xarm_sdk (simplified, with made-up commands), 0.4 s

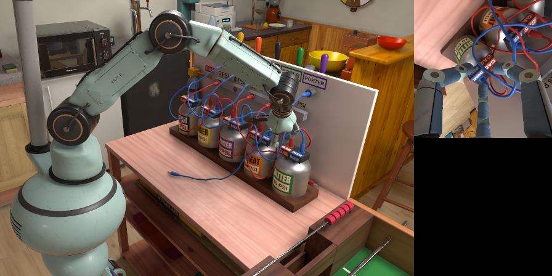R 560 -293 285, 41 28 -87, 82 30 49, 36, tips 0 -26 146, 23 13 147, -23 13 147. Base. Camera -305 -945 844, 57 67 -47, 78 -63 3
arm.set_servo_cartesian([559.8, -293.4, 285.4, 150.7, -6.2, 113.7])
arm.set_gripper_position(217)
arm.move_thumb(0.0, -26.0, 146.4)
arm.move_index(22.6, 13.0, 146.7)
arm.move_middle(-22.7, 13.4, 146.6)
base.move(0.0, 0.0, 0.0)

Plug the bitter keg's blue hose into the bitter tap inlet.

arm.set_servo_cartesian([481.3, -231.7, 308.9, 163.6, -12.2, 103.4])
arm.set_gripper_position(218)
arm.move_thumb(0.0, -26.6, 146.9)
arm.move_index(22.7, 12.9, 146.7)
arm.move_middle(-22.3, 13.3, 146.5)
base.move(-0.1, 0.0, 0.0)
